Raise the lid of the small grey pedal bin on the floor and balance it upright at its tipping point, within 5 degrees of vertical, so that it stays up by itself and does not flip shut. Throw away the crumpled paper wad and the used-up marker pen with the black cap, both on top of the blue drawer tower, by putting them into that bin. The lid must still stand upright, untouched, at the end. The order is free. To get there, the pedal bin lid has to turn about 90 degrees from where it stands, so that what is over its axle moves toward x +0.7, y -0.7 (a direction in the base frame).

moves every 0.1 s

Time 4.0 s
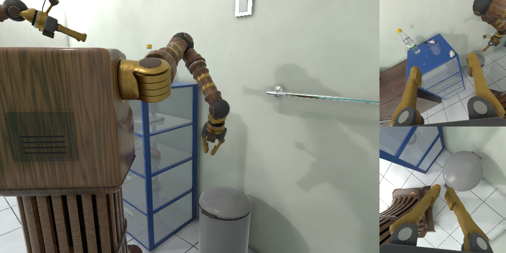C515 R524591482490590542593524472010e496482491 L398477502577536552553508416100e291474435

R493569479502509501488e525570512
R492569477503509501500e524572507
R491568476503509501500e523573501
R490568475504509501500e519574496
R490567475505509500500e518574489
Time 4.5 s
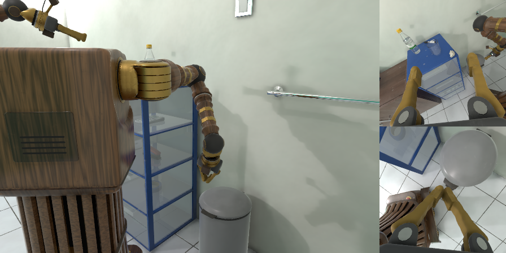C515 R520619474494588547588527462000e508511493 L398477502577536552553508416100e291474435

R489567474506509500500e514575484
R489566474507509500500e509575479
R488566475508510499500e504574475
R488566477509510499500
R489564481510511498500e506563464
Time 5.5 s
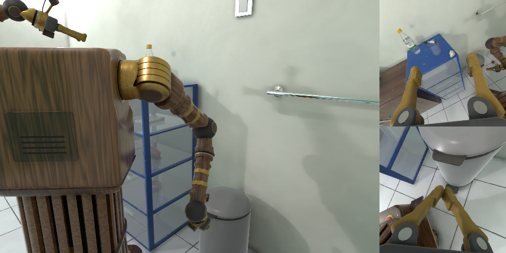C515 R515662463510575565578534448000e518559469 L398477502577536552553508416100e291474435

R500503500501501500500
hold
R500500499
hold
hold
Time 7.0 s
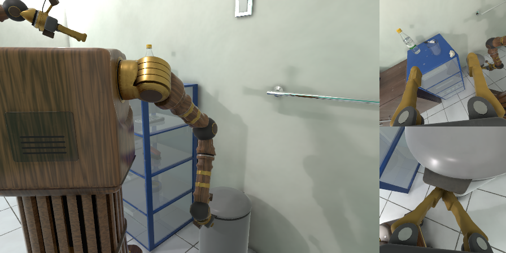C515 R521668478514574566578532447000e518560468 L398477502577536552553508416100e291474435

R503462502499500499500
R504456504e514461519
R508449508499499498500e515453520
R512444513499499497500e516445520
R516440517499498496500e517437518
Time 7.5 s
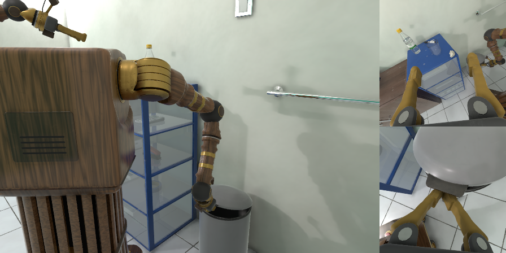C515 R523650480515575564579529447000e525544475 L398477502577536552553508416100e291474435

R518438519498498496500e515433515
R520438520498498497500e512428513
R522439522498498497500
R524441525498498496500
R527443528498498496500
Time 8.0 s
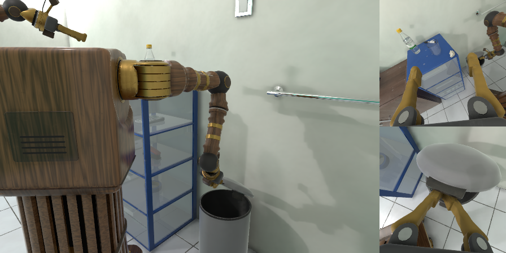C515 R531627489517577562582524448000e531517478 L398477502577536552553508416100e291474435

R530446531497498496500
R533449535497498496500
R535454538497498496500
R538458539498498496500
R537464539498498496500
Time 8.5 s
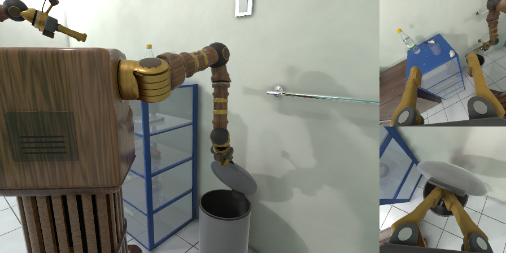C515 R544609503518578559585518450000e529492478 L398477502577536552553508416100e291474435

R537469537498498496500
R533475534498498496500
R530480531498498497500
R527485527498499497500
R524488524
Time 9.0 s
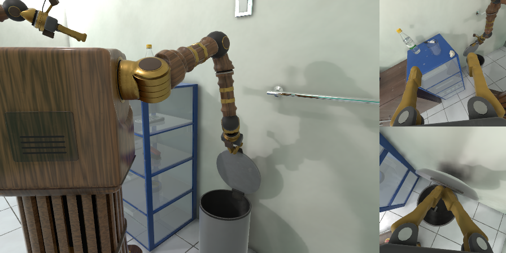C515 R556600516520580557587513452000e528483475 L398477502577536552553508416100e291474435

R521491521499499498500
R518493519499499498500
R516495516
R514496513
R512496511499500499500
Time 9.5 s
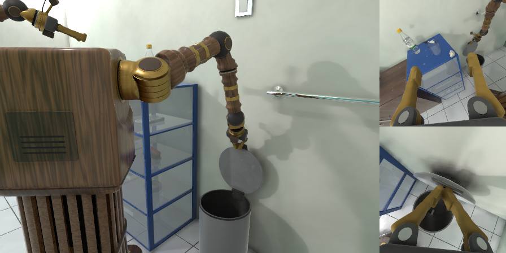C515 R563598524521580556587511452000e530483473 L398477502577536552553508416100e291474435

R510497509
R507497506
hold
hold
hold
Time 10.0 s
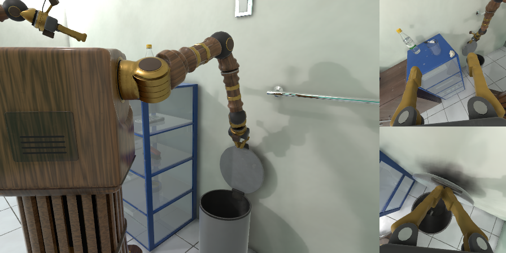C515 R565598526522580556587510452000e531483472 L398477502577536552553508416100e291474435

R500499499
hold
R496498496500499501500
R488495491500497505500
R475491483499496509500
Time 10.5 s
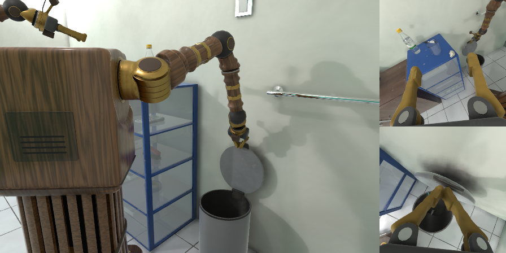C515 R563597525519581556588512453000e532483471 L398477502577536552553508416100e291474435

R461486477499495514500
R448483473498494516500
R439480473498493518500
R433478474497493518510
R430476477497493518508
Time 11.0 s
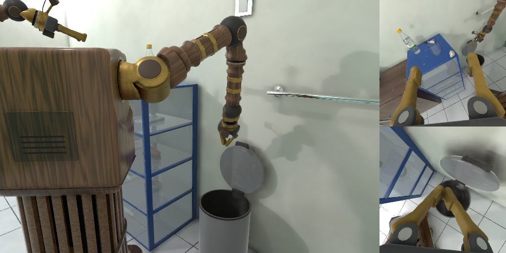C515 R543590515497584554586530459000e538474456 L398477502577536552553508416100e291474435

R429474480496494518513
R429471484496495517500
R430468489495496516522
R432464495494497515500
R435459502492498513510
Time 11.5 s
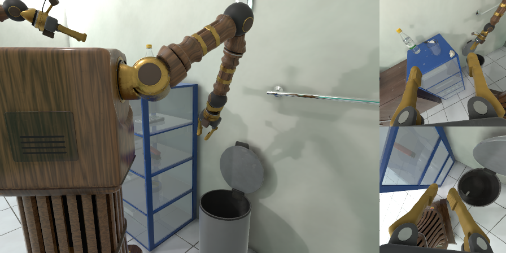C515 R516578510476584548580545461026e540467444 L398477502577536552553508416100e291474435

R441454508491500511500
R447450515490502508512
R455446521489504505500e484487513
R462444526488506502511e476483521
R468441529488507498500
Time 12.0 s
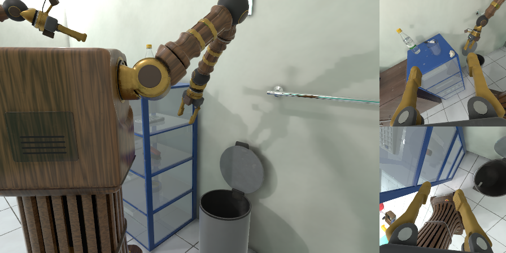C515 R497559518472588537575545451052e536460441 L398477502577536552553508416100e291474435

R471440530488508495511
R472438529489510493500e458477530
R471438526490511491510e460482530
R468438522492511489500e463487530
R464439516493511488504e461489530
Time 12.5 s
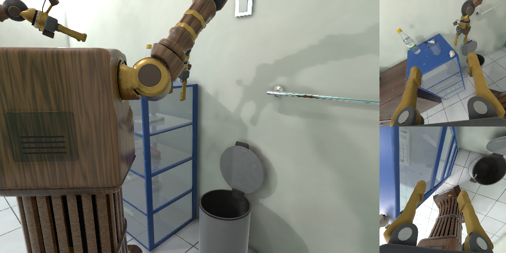C515 R486535529487595527571528435074e521450447 L398477502577536552553508416100e291474435

R460441511495511487500e459490529
R455444505496511487500e457491529
R451447500498511487500e456493528
R447451494499510488500e452493526
R443456490500509489500e449494524
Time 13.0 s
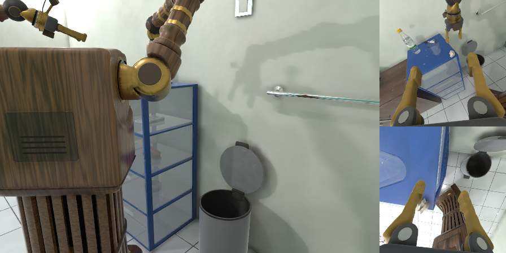C515 R469515531505597523565514425074e506444452 L398477502577536552553508416100e291473435

R442463486501508490500e448495522
R443471484502508491500e451499523
R450481485503507492500e457502522
R460491487503506494500
R473497491502504496500
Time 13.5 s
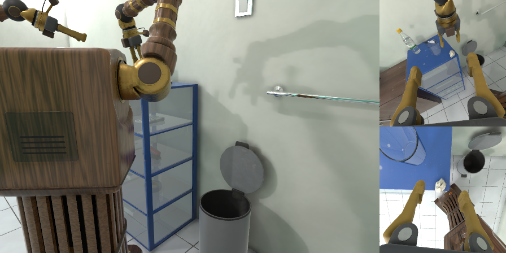C515 R447504526521595524557508418074e490440455 L398477502577536552553508416100e291474435

hold
R494500497
hold
hold
hold
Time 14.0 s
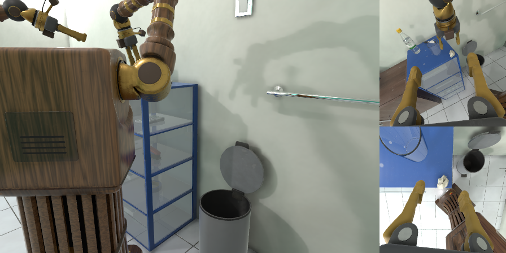C515 R445504525522594524556508418074e486440455 L398477502577536552553508416100e291474435

hold
R501499498
R501499497
hold
hold
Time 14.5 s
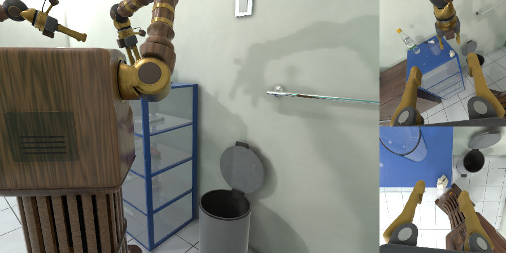C515 R445504525522594524556508418074e486440455 L398477502577536552553508416100e291474435

hold
R501509499501498500500
R503519500502496500500
R504530502502495500500
R505536503502496500500
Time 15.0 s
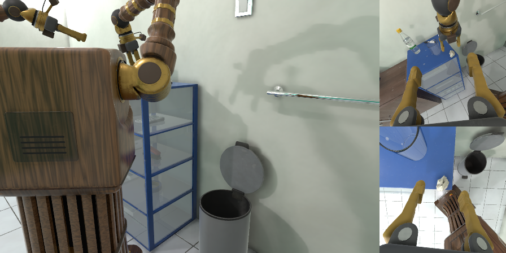C515 R445509525522594526559509420074e487440456 L398477502577536552553508416100e291474435

R505537503501497500500
R505535503501498500500
R504530502
R503525502
R502516501
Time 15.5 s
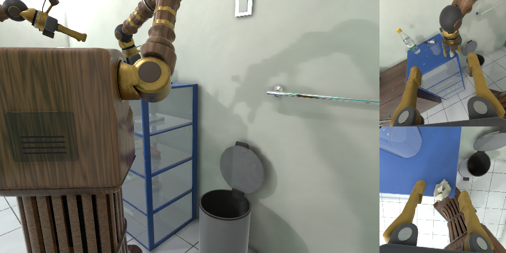C515 R447523527521594528561510421074e487443459 L398477502577536552553508416100e291474435

hold
hold
hold
hold
R500499498500500500460
R500499498500500500460
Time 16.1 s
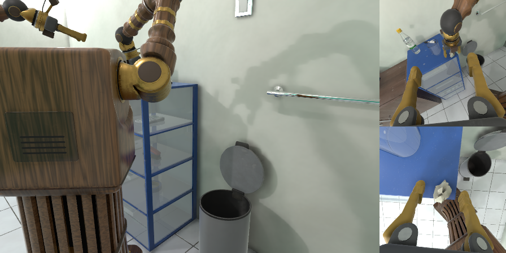C515 R447525527521594528561510421072e487443460 L398477502577536552553508416100e291474435

R500499498500500500460
R500499498500500500460
R500499499500500500462
hold
hold
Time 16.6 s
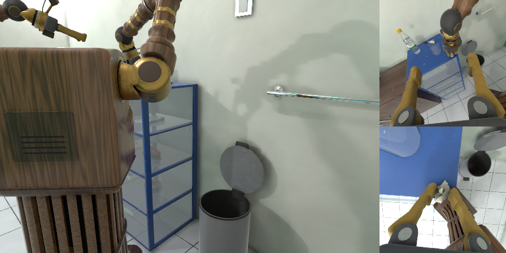C515 R447525527521594528561510421027e487443460 L398477502577536552553508416100e291474435

hold
hold
hold
hold
R504490495501499501500
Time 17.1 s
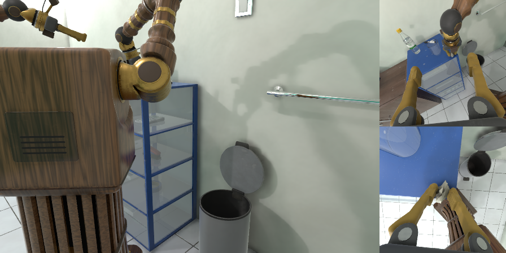C515 R447525527521594528561510421023e487443460 L398477502577536552553508416100e291474435

R510481492502497501500
R526479487503495502500
R541487484503493502500
R554505484503493502500
R560523485502493502500
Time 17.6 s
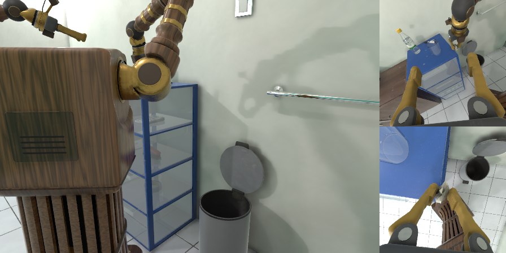C515 R460521523516593533567514427023e500442452 L398477502577536552553508416100e291474435

R559539488501494501500
R556548490501495500500
R551555492500496499500
R547558493500496498500
R544562495499496498500
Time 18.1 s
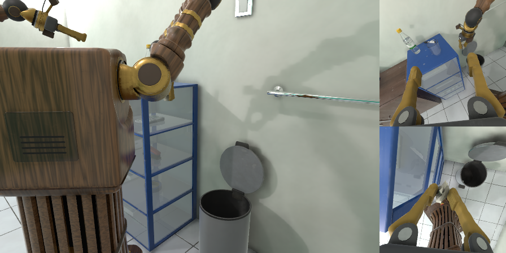C515 R481541521514593535571515432023e517448450 L398477502577536552553508416100e291474435

R541564496499496497500
R538566497499496497500
R535567497499496496500
R533568497499496496500
R531569497498496496500
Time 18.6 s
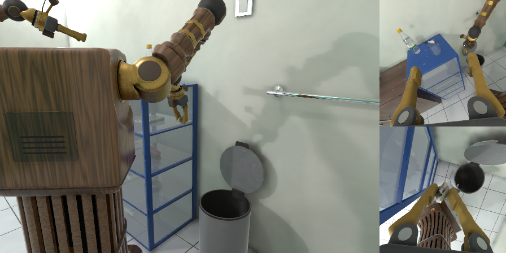C515 R496567520516593533576510435023e522458460 L398477502577536552553508416100e291474435

R530570496498496496500
R529571495498496496500
R529572494498496496500
R528571493497496495500
R529571492497496495500
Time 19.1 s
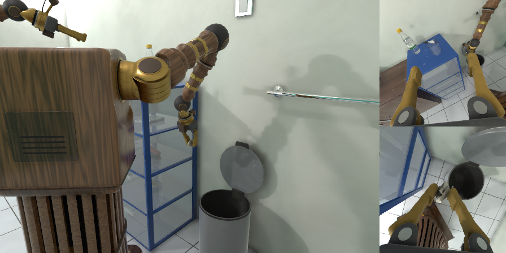C515 R507595519520593530580503439023e527477472 L398477502577536552553508416100e291474435

R529570491497496495500
R531569488497495495500
R532568486498495495500
R533567484498494495500
R535566482498494495500e498560511
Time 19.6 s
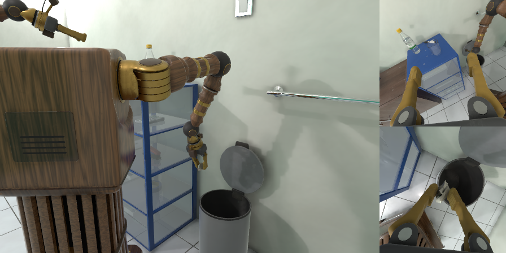C515 R519623515524593528583495445023e530500478 L398477502577536552553508416100e291474435

R536565481498494495500e496558508 Le503500510
R537564480498494496500e494558505
R538563479498494496500
R538563479498494497500
R536564481499494497500
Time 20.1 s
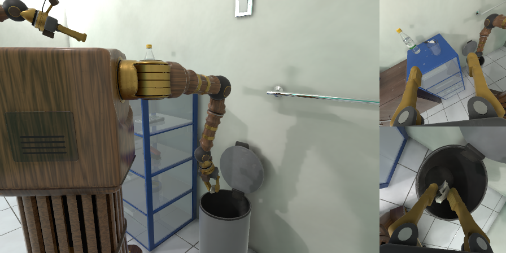C515 R534649507527593527587488452023e531521477 L398477502577536552553508416100e291474435

R534565483499493497500
R529563486500494498500
R523559490500494498500
R515549494500496499500
R508538497500497499532
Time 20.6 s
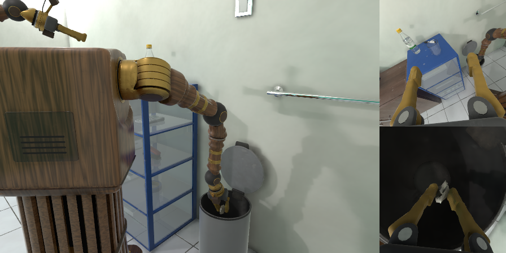C515 R544673503528592527590485460023e528546471 L398477502577536552553508416100e291474435

R503523498
hold
hold
hold
hold
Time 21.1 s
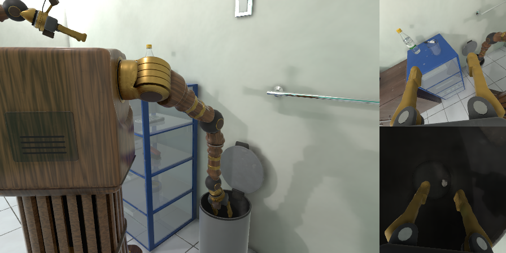C515 R545677503528592528591485460055e524552469 L398477502577536552553508416100e291474435

hold
hold
R500488498500499500500
R498477500499498501500
R494461504499497502500
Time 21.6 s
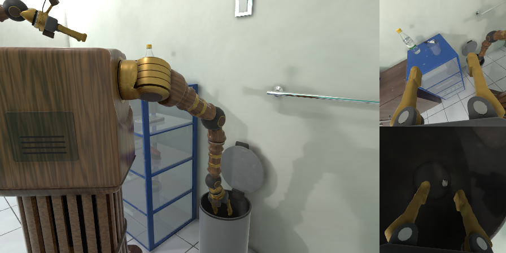C515 R544673504527592528591485462055e526550470 L398477502577536552553508416100e291474435

R490450509498497503500e507452522
R487442517498496503500e502444526
R486438524498495503500e493442530
R485437530498495503500
R485438535498495503500
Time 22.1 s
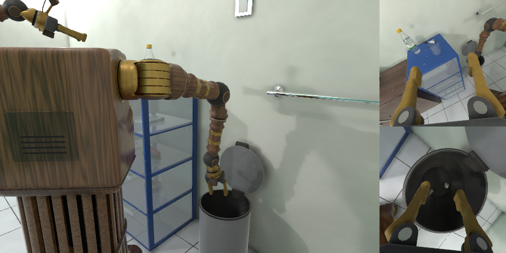C515 R539653511522594528594488467055e530527477 L398477502577536552553508416100e291474435

R486438538499495503500
R487438540499494503500
R489437539500494503500
R490437538500494503500
R492435535501495502500
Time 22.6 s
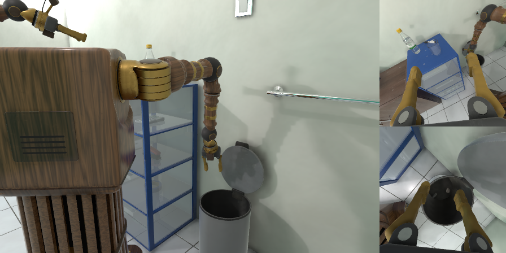C515 R533627529514595529597493476055e523505484 L398477502577536552553508416100e291474435

R493434533501495502497
R494432530501495502500
R495431528502495502500
R495430526502495501500
R495430523503495501500e463464502
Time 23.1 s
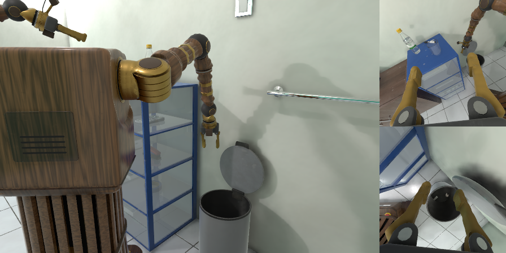C515 R530600541509594532598496482052e511483486 L398477502577536552553508416100e291474435

R494430521503495501500e464466499
R493429520503496501500e467468497
R491429519503496501500e466471496
R489428518503496500500e466473495
R487429518503496500500
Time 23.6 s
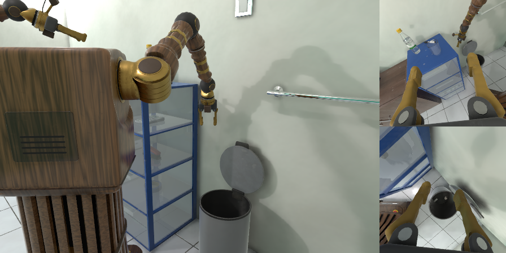C515 R526572549506593537599498489052e501466481 L398477502577536552553508416100e291474435

R485429518503496500500
R482430519504496500500
R479431520504496501497
R476433521504496500500
R473435522503496500500
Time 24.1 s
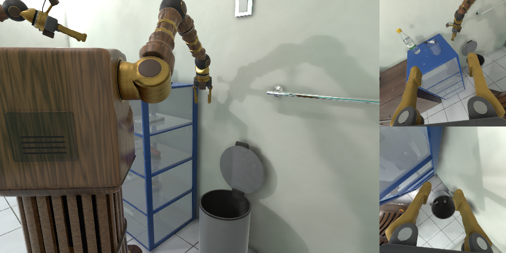C515 R519545558504591542600499494049e489455474 L398477502577536552553508416100e291474435

R469437523503496500500
R466439525503497500500
R463442527504497501500
R459445529504497501500
R456449531504496500500
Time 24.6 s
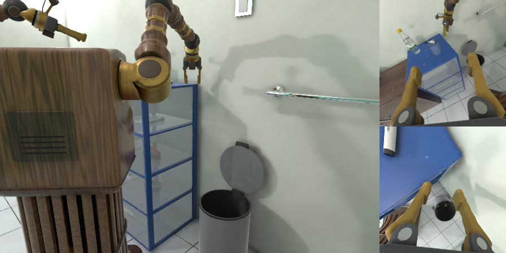C515 R505522569501589546600499498049e477451472 L398477502577536552553508416100e291474435

R454453532503496500500
R451458534503496500500
R450464535503496501500
R451473536503496501500
R454482533503496501500
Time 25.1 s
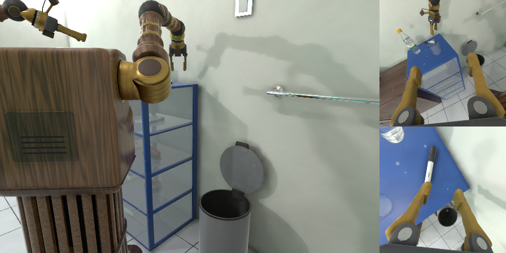C515 R487508582499588548600499503049e470457478 L398477502577536552553508416100e291474435

R462492527
R471499519502497501500
R483502509
hold
hold
